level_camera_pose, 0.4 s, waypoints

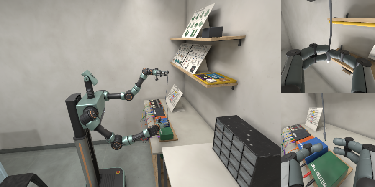R 175 763 1225, 57 14 81, 82 0 -57, 22, tips 0 -20 130, 12 19 130, -12 19 131. L 218 316 1293, 78 0 -63, 63 0 78, 3, tips 0 12 130, 12 -7 130, -12 -9 131. Base. Camera 1800, -3 35 93, 100 8 0
R544691556557514581582500443022t500500500i500500500m500500500 L555579573578500437563500578003t500500500i500500500m500500500 B500500500

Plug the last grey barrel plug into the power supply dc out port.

R547693566557511582582501443022t500501500 L555579573578500437563500578000t500489493i500507495m500511494
